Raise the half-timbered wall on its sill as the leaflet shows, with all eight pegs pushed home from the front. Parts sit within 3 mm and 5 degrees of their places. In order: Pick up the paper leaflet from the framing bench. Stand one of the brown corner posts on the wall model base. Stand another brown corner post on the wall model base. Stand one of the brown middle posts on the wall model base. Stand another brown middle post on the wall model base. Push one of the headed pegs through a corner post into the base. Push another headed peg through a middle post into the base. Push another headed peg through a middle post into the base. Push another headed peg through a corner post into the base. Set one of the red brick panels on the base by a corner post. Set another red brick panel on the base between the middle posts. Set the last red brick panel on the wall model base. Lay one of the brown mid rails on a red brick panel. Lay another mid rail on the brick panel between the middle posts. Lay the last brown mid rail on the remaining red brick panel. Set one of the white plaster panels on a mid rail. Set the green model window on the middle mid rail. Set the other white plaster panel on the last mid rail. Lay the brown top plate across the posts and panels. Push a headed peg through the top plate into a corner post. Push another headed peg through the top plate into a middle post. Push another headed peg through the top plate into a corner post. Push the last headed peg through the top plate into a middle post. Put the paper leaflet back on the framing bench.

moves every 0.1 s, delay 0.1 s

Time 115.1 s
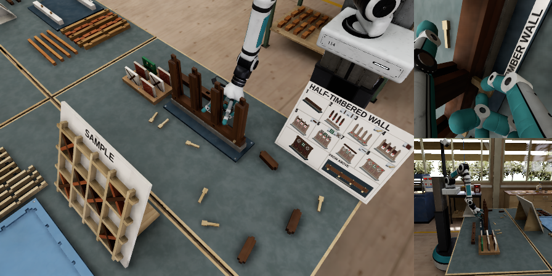C554 R513733451463583458590544506070t500406646i511495644m487483593r491510645l388464630e559582478

R495499494
R497499496
R498499497
hold
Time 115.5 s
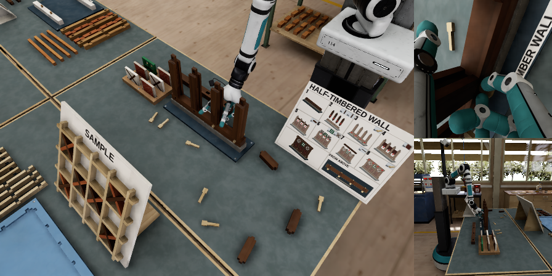C554 R511733448463583458590543506070t500406646i511495645m487483593r491510645l388464630e559582476

R500499498
hold
hold
Ri506498500r496505500l496498496
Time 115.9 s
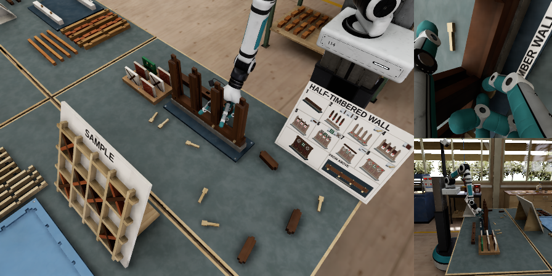C554 R511733448463583458590543506070t500406646i512496645m487483593r492511645l388464630e559582476

Rl499499499
hold
Ri506498500r496505500
Ri506498501r497504501l501501501
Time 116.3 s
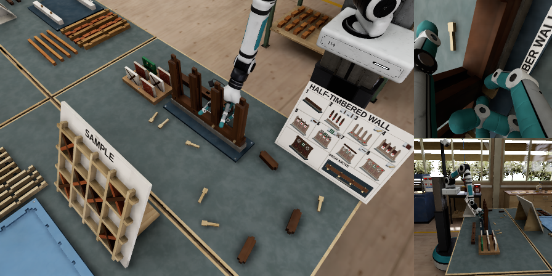C554 R511733448463583458590544506074t500406646i517494645m487483593r489515645l387463629e559582476

Ri504499502r498503501
Rl501501501
Rr500500501l503501502
Rl504501503
Rl504501503
Rl505501503
Rl505501503
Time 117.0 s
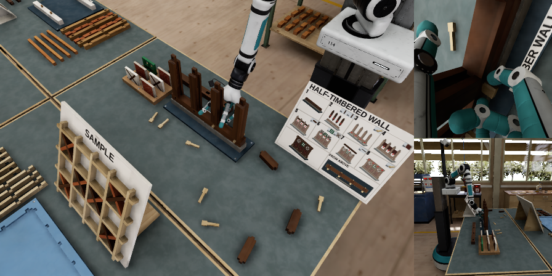C554 R511733448463583458590544506076t500406646i522493646m487483593r486518647l392465633e559582476

R502498502
R510493511
R519486520
R521473522
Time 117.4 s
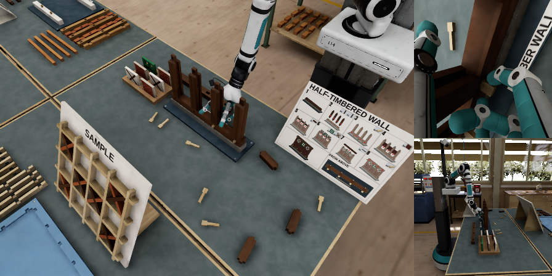C554 R512732450463583458590543506076t500406646i521493646m487483593r486518647l396466636e559581477

R517461517
R510452509
R504447503
R501444500
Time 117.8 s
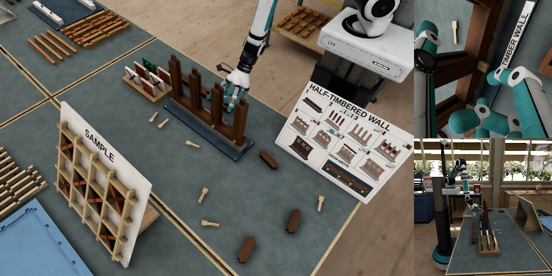C554 R519717457462582458590544506076t500406646i522493646m487483593r486518647l396466636e568566483

R500443500
R500444500
R500444500
R501444500
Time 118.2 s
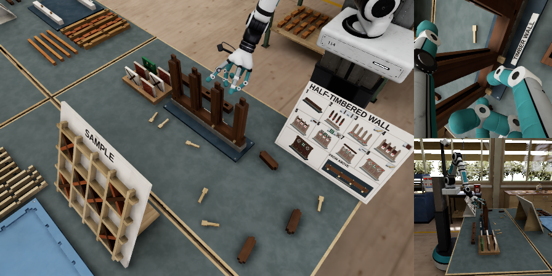C554 R519692457462583458590544506076t500406646i521493646m487483593r486518647l396466636e587549482

R501446500
R500453500
R500461500
R500472500
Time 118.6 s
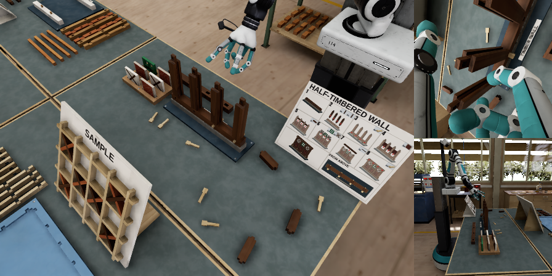C554 R520669457462583458590544506076t500406646i521493646m487483593r486518647l396466636e606538482

R500482500
R500491500
hold
R500499501
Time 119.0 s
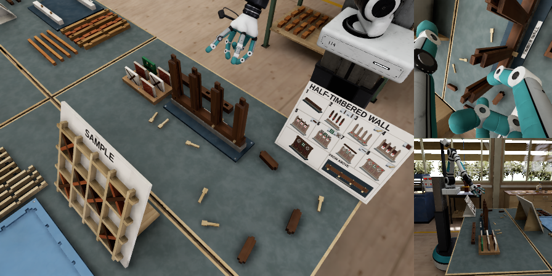C554 R520661457463583458590544506076t500406646i521493646m487483593r486518647l396466636e613535482

hold
hold
B506494500
B516483500
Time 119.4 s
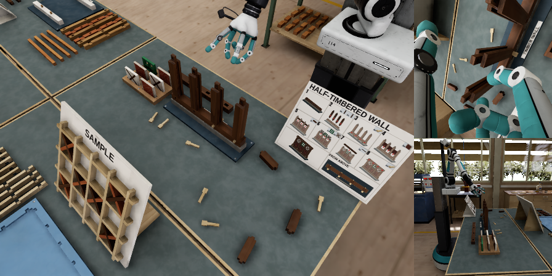C554 R519661457463583458590544506076t500406646i521493646m487483593r486518647l396466636e613535482

B526473500
B533465500
B537461500
B537461500
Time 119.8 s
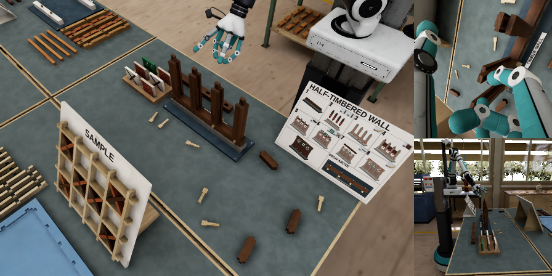C554 R505660457463583458590544506076t500406646i521493646m487483593r486518647l396466636e598535482

B533465500
B526473500
B516483500
R505498500500500501500
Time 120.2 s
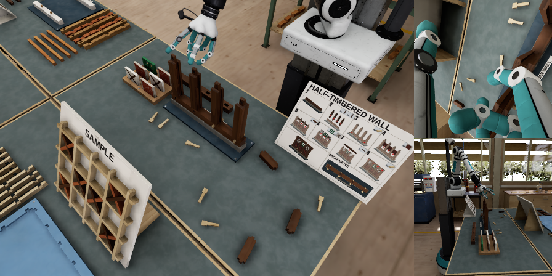C554 R483661457463583458590543506076t500406646i521493646m487483593r486518647l396466636e578535481

hold
hold
hold
R497501500
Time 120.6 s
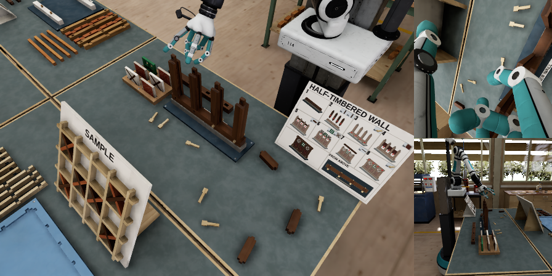C554 R483660457462582458590544506076t500406646i521493646m487483593r486518647l396466636e576535481

hold
hold
hold
R496511493501490499500
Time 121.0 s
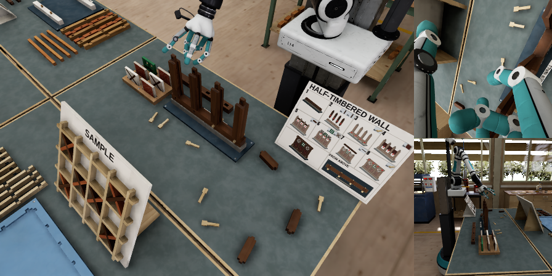C554 R482661457462583458590544506076t500406646i521493646m487483593r486518647l396466636e576535481

R490524484503480498500
R485535477503472498500
R484540474502466499500
R486544474502464499500
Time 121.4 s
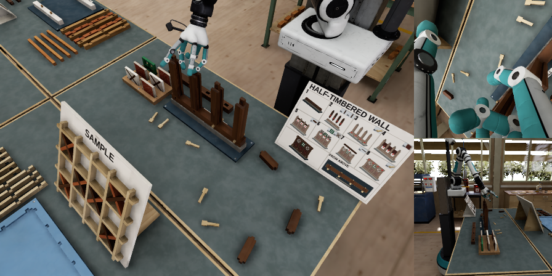C554 R478670450476585453586541531076t500406646i521493646m487483593r486518647l396466636e561541480

R488545475501464500500
R491546476500464500500
R494547478500464500500
R497549481499464501500
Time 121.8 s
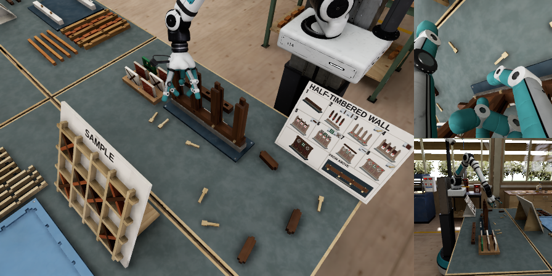C554 R473690439506586449556539573076t500406646i521493646m487483593r486518647l396466636e537560476

R499551483498464501500
R502552484498464500500
R504551486498465500500
R505548489498467500500
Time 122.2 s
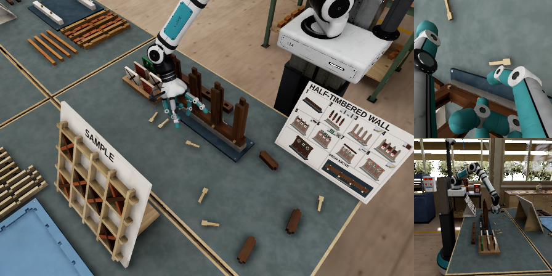C554 R473713431532585458509541591076t500406646i521493646m487483593r486518647l396466636e521585468

R505543491498471500500
R504534494498478501500
R503524496498486501500
R502515499499493501500
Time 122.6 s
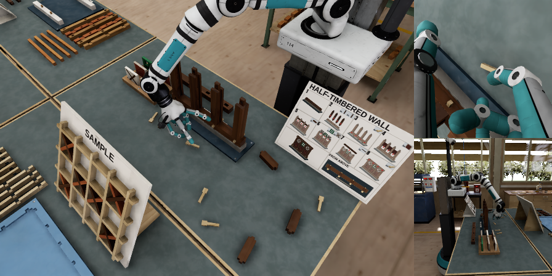C554 R475732428548584474470544585076t500406646i521493646m487483593r486518647l396466636e516608461

R502509500
R501504500
hold
hold
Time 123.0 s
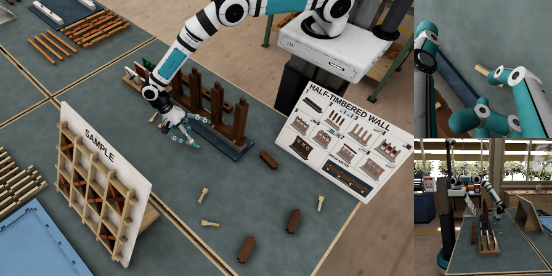C554 R475737427549584476464544582076t500406646i521493646m487483593r486518647l396466636e515613460

hold
R501507500
R501516500
R501520500
R501518500
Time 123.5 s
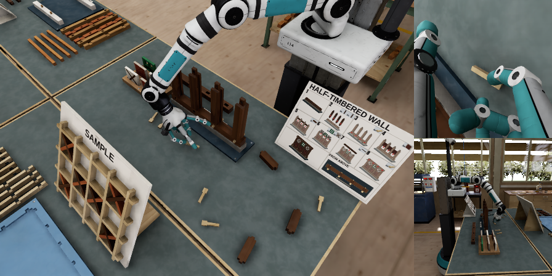C554 R475741427549584476464544582076t500406646i521493646m487483593r486518647l396466636e515617459

R502513500
R502508501
R501503501500499501500
hold
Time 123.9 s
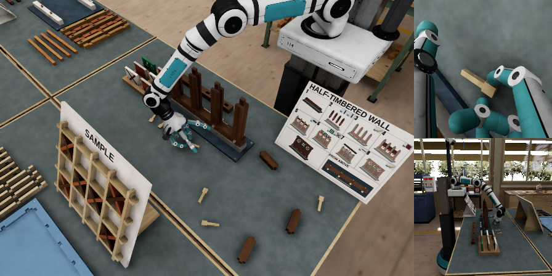C554 R475747427549584476464544582076t500406646i521493646m487483593r486518647l396466636e515623459

R501499500
hold
Ri494502500r504495500
R501499500i491503498r506493497
Ri491503497r506492497
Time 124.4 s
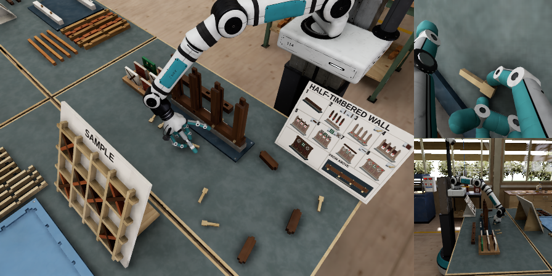C554 R475748427549584477464544582075t500406646i519494647m487483593r488516647l396466636e515623459

Ri489503495r507491495
Ri490503495r506492496
Ri490503495r506492495
Ri491505495r507492495
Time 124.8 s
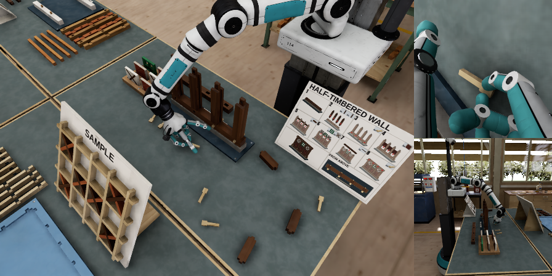C554 R475748427549584477464544582070t500406646i512495644m487483593r492510645l396466636e515623459

Rr508493494
hold
hold
R501483500500501500500
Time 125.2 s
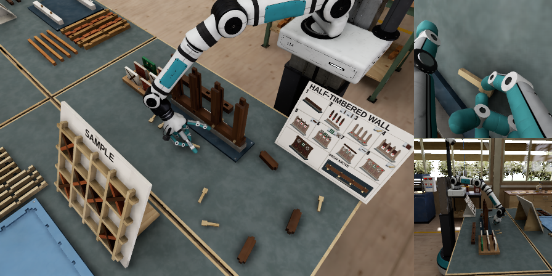C554 R475748427549584477464544582069t500406646i511495645m487483593r491509645l396466636e515623459

R500466499500504501500
R496456500497515503500
R495453503495526504500
R495448511493531502500
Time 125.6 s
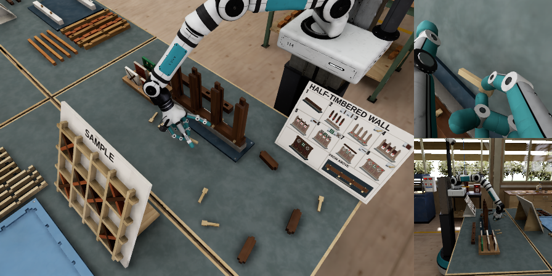C554 R474734427542585467476545586069t500406646i511495645m487483593r491509645l396466636e515609461

R495444517492532499500
R492443520492531499500
R490443519492529500500
R488443517493528502500
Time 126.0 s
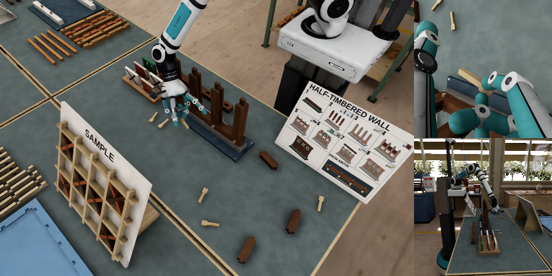C554 R470709433519580443516555582069t500406646i512495645m487483593r491509645l396466636e521583473

R487444517494527504500
R487445519495527507500
R489446522497528508500
R494450528499529509500
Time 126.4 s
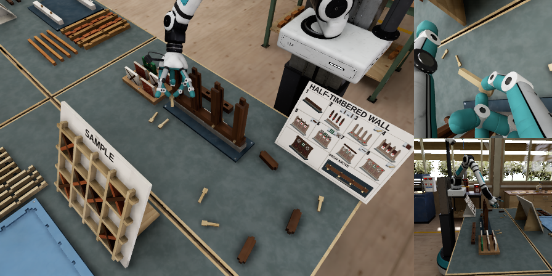C554 R463685441486575435543564564069t500406646i512495645m487483593r491509645l396466636e534562481

R501457534502529509500
R512468541506529507500
R523481546509528504500
R532497546511524500500
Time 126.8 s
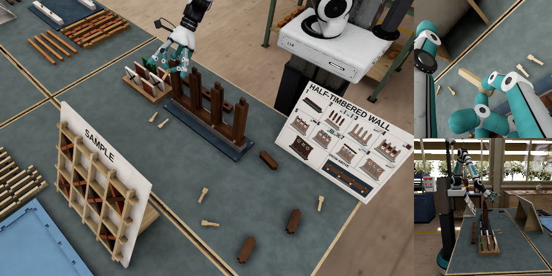C554 R464668458452574453560567544069t500406646i512495645m487483593r491509645l396466636e555544483

R537510542511519497500
R539520537510514494500
R540528533509511491500
R539535528507507490500
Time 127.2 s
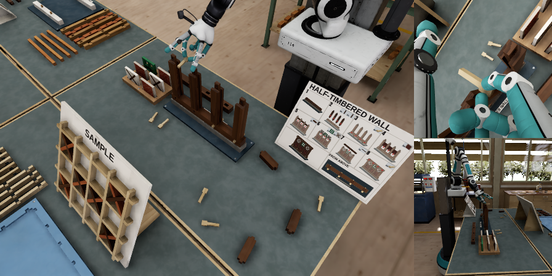C554 R480674476447582478574557535069t500406646i512495645m487483593r491509645l396466636e569538484

R538540523505505489500
R534545518502503489500
R530549513499501489500
R525554507495501491500
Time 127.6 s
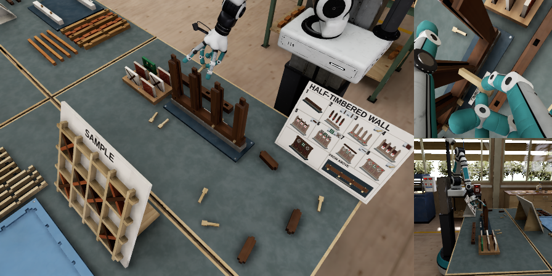C554 R496692486459590486584543532069t500406646i512495645m487483593r491509645l396466636e562541487

R519556503491502493500
R513556500488503496500
R507554497486505499500
R504551496486507501500
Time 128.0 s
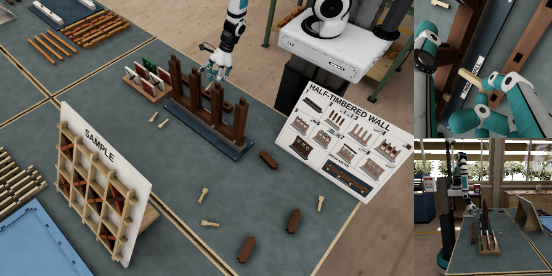C554 R504717486467590473589540523069t500406646i512495645m487483593r491509645l396466636e541557497

R502546495486507503500
R495529490491505503500
R488510485
R488499485
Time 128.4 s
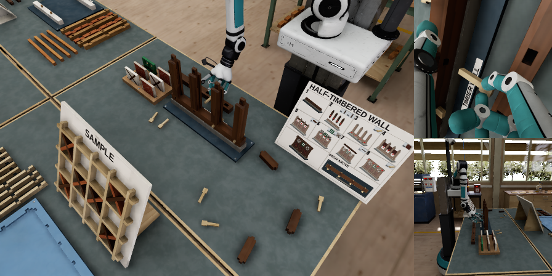C554 R502733482462584462589544509069t500406646i512495645m487483593r491509645l396466636e527578507

R492498490
R496499496
hold
hold
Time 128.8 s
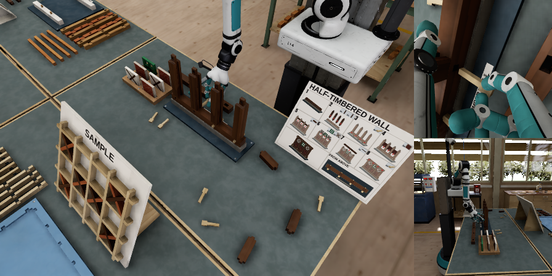C554 R499733479462584462589545509069t500406646i512495645m487483593r491509645l396466636e526579502

R500499499499500501500
R498499497
R497499495499500501500
R496499494
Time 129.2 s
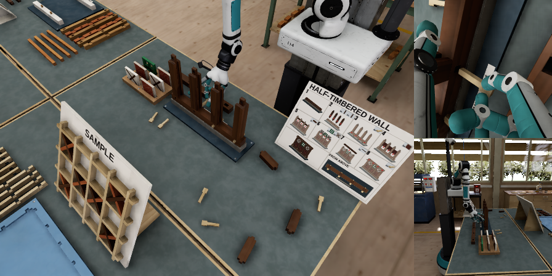C554 R498733478461584462589545508069t500406646i512495645m487483593r491509645l396466636e525579501

R495499494
R494499492
R492499491
R491499490
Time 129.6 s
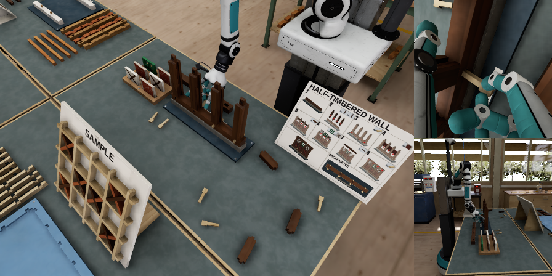C554 R495733475461583461589546508069t500406646i512495645m487483593r491509645l396466636e524579499

R491500490
R492500490
R494499491
R495499494
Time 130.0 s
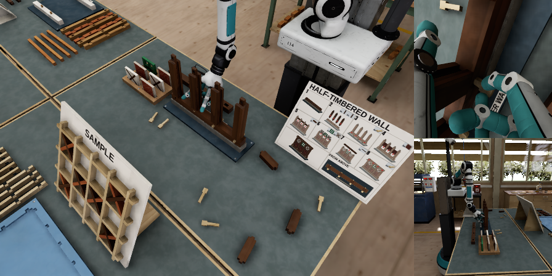C554 R491733470461583461589546508069t500406646i512495645m487483593r491509645l396466636e523580494

R496499496
R498499497
hold
R500499499
